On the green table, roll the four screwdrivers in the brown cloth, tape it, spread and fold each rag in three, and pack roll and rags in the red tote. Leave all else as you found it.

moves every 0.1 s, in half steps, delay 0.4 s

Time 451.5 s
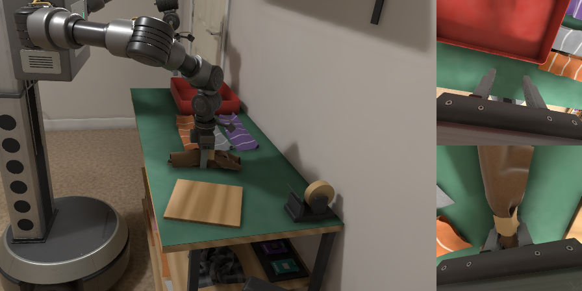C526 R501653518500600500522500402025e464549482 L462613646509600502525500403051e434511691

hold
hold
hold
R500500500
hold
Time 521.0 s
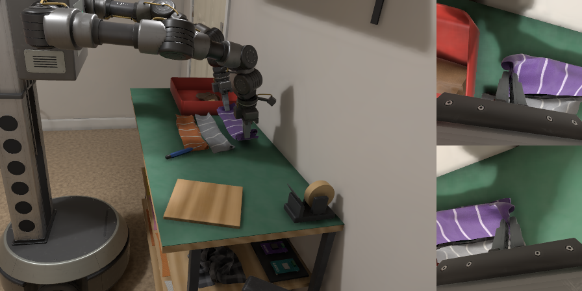C526 R538640555510598517526514404006e476553520 L522640617524597491521486403004e450554646

L500500500
hold
R494490500 L496490502
R483468504e498482475 L483468504
R474446506497500500500 L474446506
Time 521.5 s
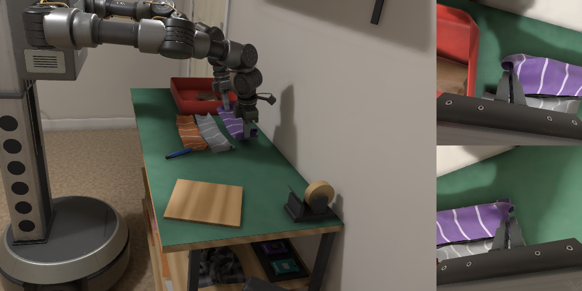C526 R538639555510598517526514404006e476553520 L522639617523597492521487403004e450553645

R467438508 L468438510503498500500
R465444517498500499500 L465444517
R463458529498500499500 L461458530502500504500
R457472545 L457472545
R452484559498500499500 L451482561500500506500
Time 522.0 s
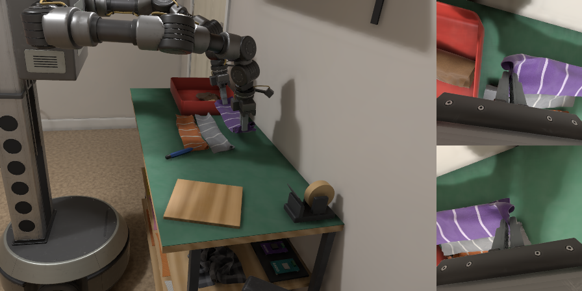C526 R535632556510598516526513404006e476549516 L518632618524597492521487403004e450547651

R450488568 L451488571500500506500
R449490572500500497500 L449492572499500507500
R451490571 L449492570
R449492570500500497500 L449492570500500506500
R449494570 L451492571500500506500
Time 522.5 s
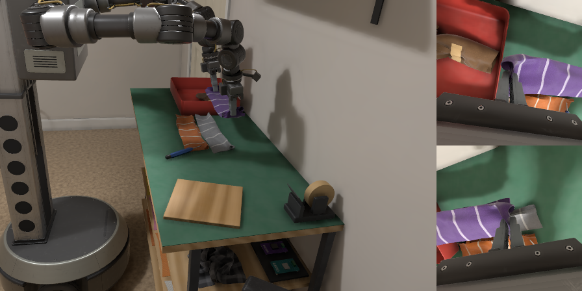C526 R523623567512598515526511404006e475542512 L507623629521598494522489403004e447537668

R451494574 L451494574500500506500
R455496575 L455496575500500506500e462488567
R457498576500500500500e494484563 L457500576498500506500e461488561
R458502577e490476568 L460500576498500506500e458492562
R458500577501500498500 L458500577499500504500
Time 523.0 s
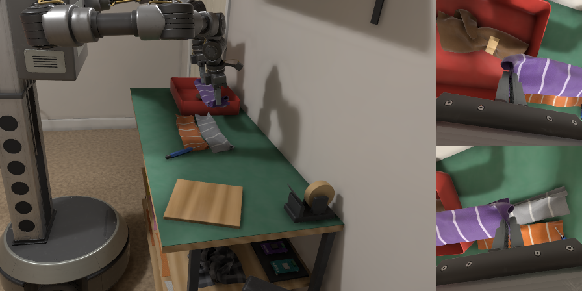C526 R511621583514598515526510404006e475541520 L495621646517598493523490403004e439533689

R460500576 L458500577
R460500576 L460502576499500504500
R460502576 L460502576500500506500
R461502574500500497500 L461502574500500506500
R465506570 L465506570
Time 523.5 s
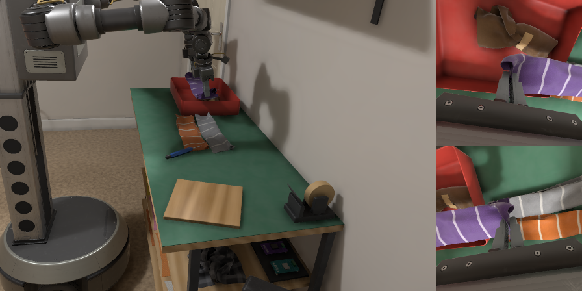C526 R499621606515598515526511404006e474538537 L482621668513599492523489403004e428531706

R470512564 L470512564500500503500
R476518556 L476518556500500503500
R479522550 L480522549499500504500
R484520541 L485520540e481506516
R492510522 L492510522
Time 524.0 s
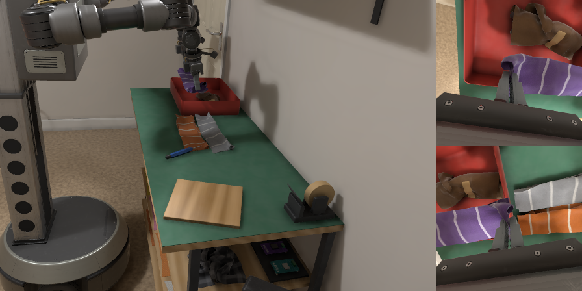C526 R488622625516598515526510404006e469539555 L472622687510599492523490403004e416532720

hold
hold
hold
hold
hold
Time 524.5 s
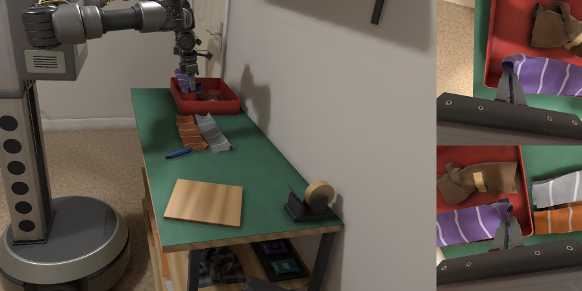C526 R484626636516598515526510404006e464543567 L468626697508599491524489403004e410534725

hold
hold
R501522498 L500522500
R500546500 L499546502
R502558501 L499558502
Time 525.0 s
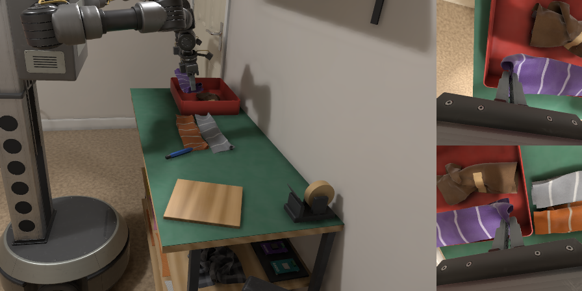C526 R484626635516598515526510404006e464543567 L468626697507599491524490403004e410534725

R502554504 L502554501
R500550500 L500550500
R498546499 L498544499
R498538499 L497538500
R499530502 L499530502
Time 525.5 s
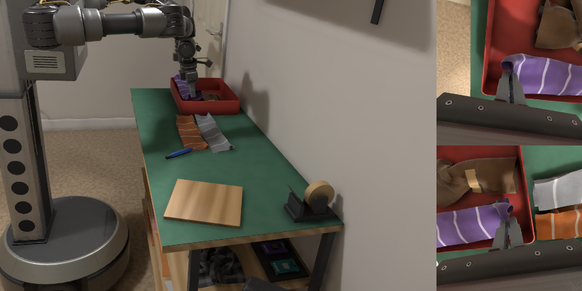C526 R485634635516598515526510404006e464548568 L468634697507599491524490403004e411539725

R499524502 L499524502
R498522499 L497522500
R498520499 L498520499
R498520499 L498518499
R498512499 L500512500
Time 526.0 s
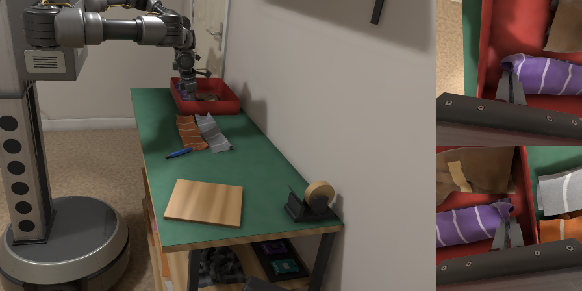C526 R484646636516598515526510404006e464556569 L468646698507599491524490403004e413546725

L500504500
hold
hold
hold
R501502496500500500510 L499500504500500500510
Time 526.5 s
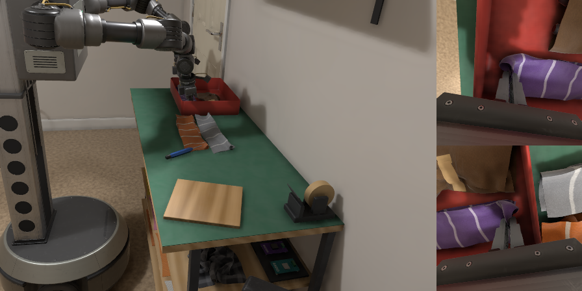C526 R484650635516598515526510404006e463560569 L468650698508599491524490403004e414549724

R504504493500500500515 L498500509500500500517
R503504490 L498502509
R503504490500500500521 L498502509500500500513
R502500491 L498500509
R503498490 L498498509
R503494490 L499492507
R505486488 L499486507
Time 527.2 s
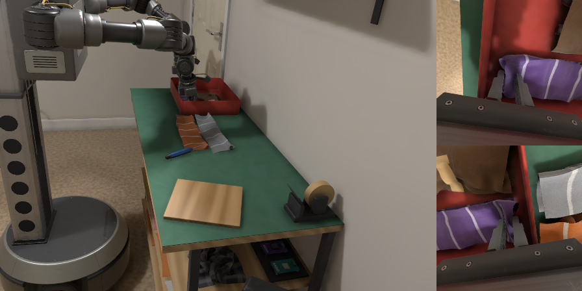C526 R484650635516598515527511404014e464560568 L467650699508599491524490403021e413549725

R503478487e505474491 L498478509e493478502
R503472487e506470490 L497472510e493474502
R503470487e506478490 L495468512e486480507
R503468487500500500500 L494468510
R506466487 L495466509
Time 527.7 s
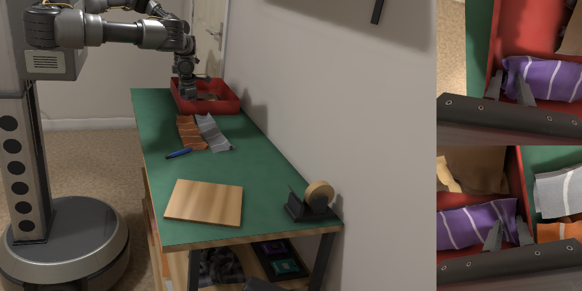C526 R485650633516598515527511404027e465559567 L467650700508599491524489403027e412549726

R506468490 L497468510
R505478488 L497480510
hold
L495498509
hold
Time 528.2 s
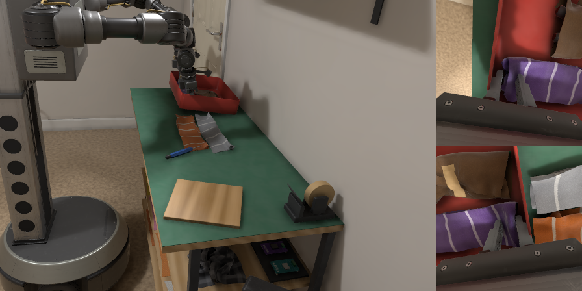C526 R485643633516598515526510404026e465553566 L467643701508599491524490403026e411543726

hold
R505504491 L496504507
R505510491 L496510507
R506514490 L497512510
R506514490 L498512509
R506514490 L498514509
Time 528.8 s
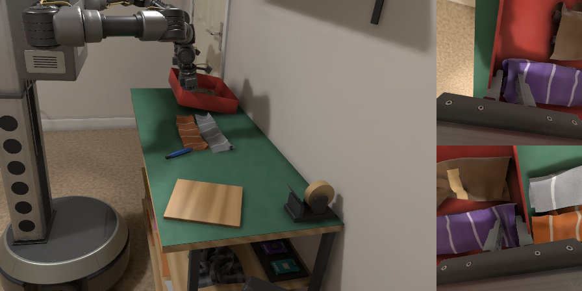C526 R485640632516598514526510404026e465551566 L467640701508599492524490403025e410542726

R505514491 L495514509
R506514490 L495512509
R506514490 L497512510
R506514490 L498512509
R506514490 L496514507
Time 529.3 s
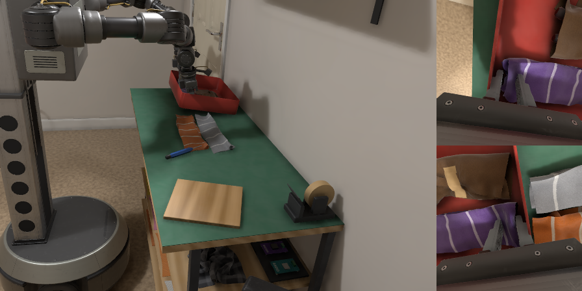C526 R485643633516598514526510404026e465553566 L467643701508599492524490403026e411544726

R506512490 L495512509
R506510490 L495508509
R506508490 L497506510
R506506490 L498506509
R505506488 L496506507
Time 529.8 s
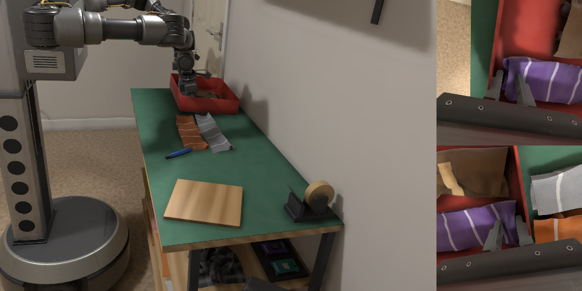C526 R485646633516598514526510404026e465556567 L467646701508599492524490403026e412546726

R505506488 L496506507
R503506490 L498506509
R505504491 L498504509
hold
L495502509
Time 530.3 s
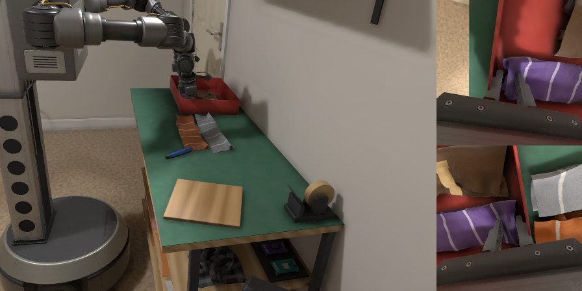C526 R485648633516598514526510404026e465557567 L467648701508599492524490403026e412547726

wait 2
R505502488 L495502509
L496504507
R505504491
L498502506
R505502494 L497502503
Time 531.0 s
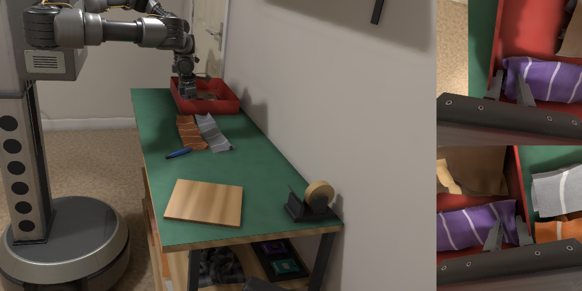C526 R485649633516598515526510404026e465558567 L467649701508599492524490403026e412548726

R504500495 L499500502
R501498498 L498500499
R500498500 L500498497
R500498503 L501498496
R500498503 L500498494
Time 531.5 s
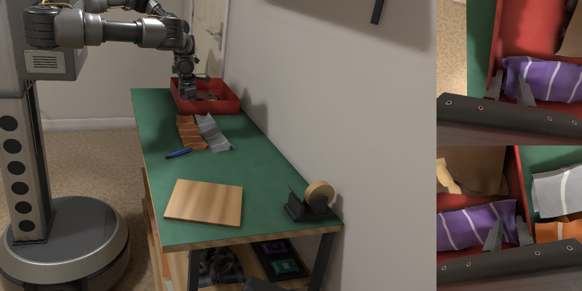C526 R485650633516598514526510404027e465559567 L467650700508599492524490403026e412549725

L501498496
R499498502
L501500498
hold
hold
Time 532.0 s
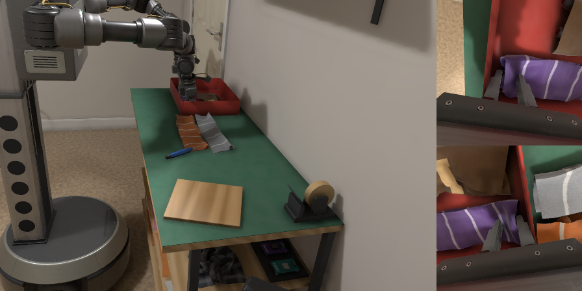C526 R485650633516598515526510404028e464559568 L467650699508599491524490403028e413549725

hold
R500492500 L498492499
R500484500 L498484499
R500480500 L501478498
R499476502 L500476497
R499470502 L501470496
R500462503 L501462496e498474499
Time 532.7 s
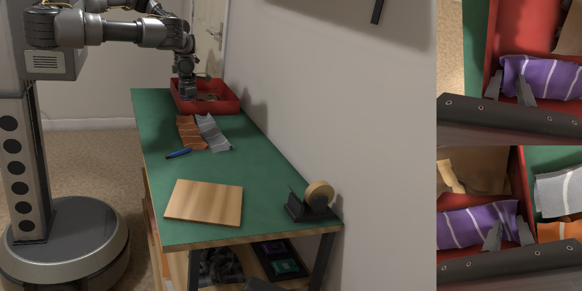C526 R485649634516598515526510404028e464558568 L467649699508599491524490403028e413548725

R500456503 L501456496e494468500
R497452503 L501454496e496472499
R497454503 L500454497e492470501
R500454503 L501454496e496474499
R499472502 L500472497e498488499
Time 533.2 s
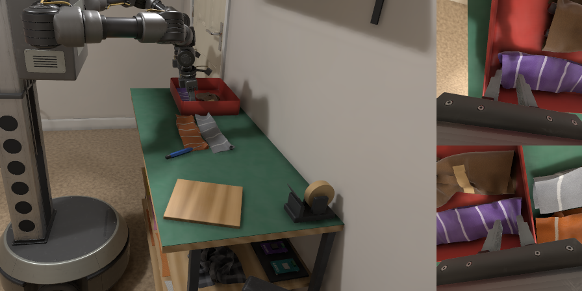C526 R485641634516598515526510404028e465553567 L468641698508599491524489403028e412544726

Le497492500
hold
hold
R514498459499500502503 L514498459501500498503
R529496417497500503505 L527494418501500498505
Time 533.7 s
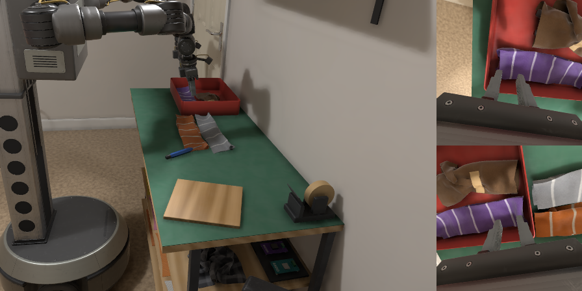C526 R484631635516598515526511404028e464546567 L468631697508599491524490403028e410537726

R537494395 L537492398504500498500
R536496392499500504500 L539490395
R533496399498500506500 L534492401503500497500
R532496404496500505504 L532496407501500496504
R532498404496500505500e513488419 L532498407e554494430
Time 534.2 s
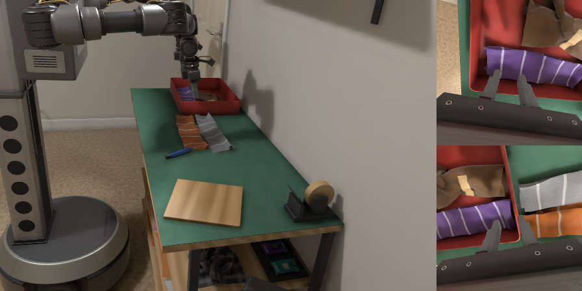C526 R488630624515598514526509404033e468545560 L471630687509599492524490403033e415537722

R534504401 L534496403503500497500
R537510398497500503500 L537496400
R537514398496500502504 L536500402503498497505
R537512400495502503500 L537502403503498497500
R534512403 L536502405503500497500
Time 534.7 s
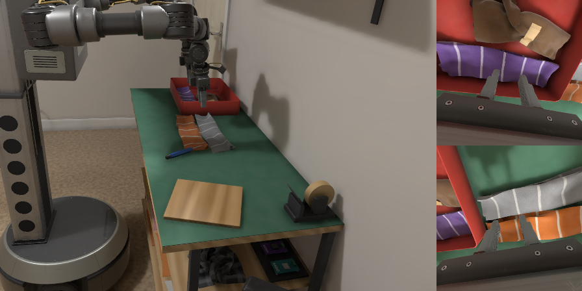C526 R497630598511599512526509404037e474543536 L481629661511599494523492403037e430536705

R536512405497500503500 L534500403503500497500
R536514405497500503500 L533502405503500497503
R531520414 L531512414503500497500
R525528427497500500503e494508461 L526524425
R522532437 L522536440
